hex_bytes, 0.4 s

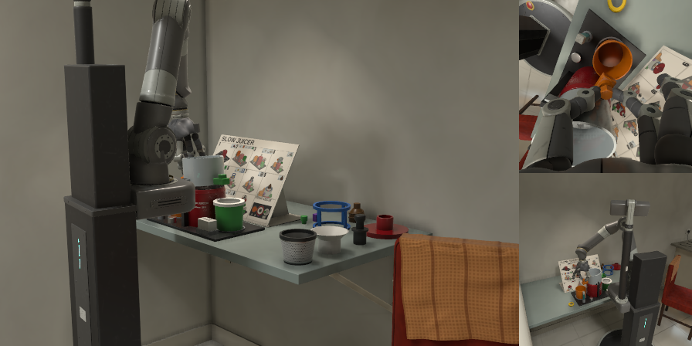R -255 394 2331, 10 99 -2, 31 -1 95, 13, tips 0 -18 174, 30 95 176, 0 18 177, -30 95 177. Base. Camera 1317, 0 17 98, 100 1 0

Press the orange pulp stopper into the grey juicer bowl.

83781B866800800800FF980087F795800800800800754746800800800800800800
